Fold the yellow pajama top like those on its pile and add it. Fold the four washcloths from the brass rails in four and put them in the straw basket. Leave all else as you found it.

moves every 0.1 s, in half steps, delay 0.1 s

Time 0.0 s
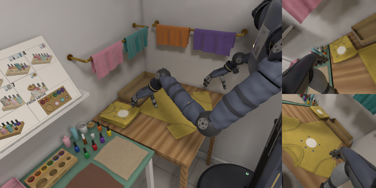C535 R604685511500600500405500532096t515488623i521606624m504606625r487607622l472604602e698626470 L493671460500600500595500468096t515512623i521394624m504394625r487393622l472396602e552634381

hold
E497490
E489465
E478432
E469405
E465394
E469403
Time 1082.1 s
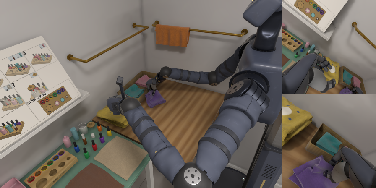C535 R503704533497600502422496562005t514531625i517551626m504551627r487547622l472549610e603674519 L468637434522537590595471489030t515476624i521431625m504430625r487430621l472428609e523624320

L500510500e500510500
hold
L503502501
hold
R500500500
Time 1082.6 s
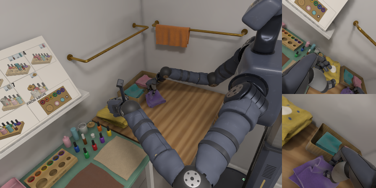C535 R503704533497600502422497562005t514531625i517551626m504551627r487547622l472549610e603676519 L468639434522537590595471489030t515476624i521431625m504430625r487430621l472428609e523627320

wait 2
R500496500501498502500
R499490503501496502500
R497484507502494503500 L500500500
R495478508503490505500
R492478510503488505500
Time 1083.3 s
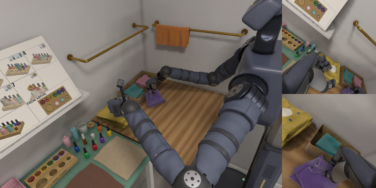C535 R503702534496600503420495560005t514531625i517551626m504551627r487547622l472549610e603675520 L468639434522537590595471489030t515476624i521431625m504430625r487430621l472428609e523627320

R488478512503490505500
R487482513503492505500
R483484515503492505500
R480486517503492505500
R477488519503492505500
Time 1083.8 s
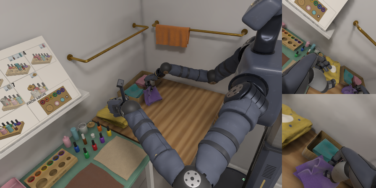C535 R499697537491599505415489552005t515532625i517552626m504551627r487547622l472549610e602673523 L468639434522537590595471489030t515476624i521431625m504430625r487430621l472428609e523627320

R475492517503494505500
R475494517503496505500
R476498515502496503500
R476498515502496503500
R474500516503498505500
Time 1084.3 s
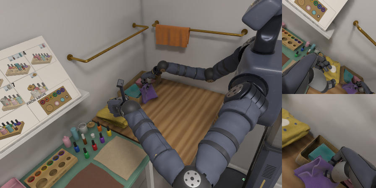C535 R493695542487599507413485548005t515532625i517552626m504552627r487547622l472549610e599670524 L468639434522537590595471489030t515476624i521431625m504430625r487430621l472428609e523627320

R474500516503498505500
R474500516503498505500
R474500516503498505500
R474500516
R474498516500498504500
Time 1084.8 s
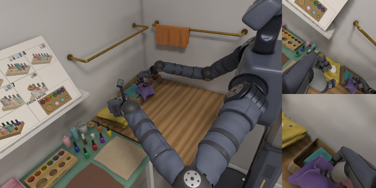C535 R486695546483598509413481545005t515532625i517552626m504552627r487547622l472549610e594668524 L468639434522537590595471489030t515476624i521431625m504430625r487430621l472428609e523627320

R473502514500500504500
R474502516503500505500
R475504513503500505500
R475506513502502503500
R475506513502502503500
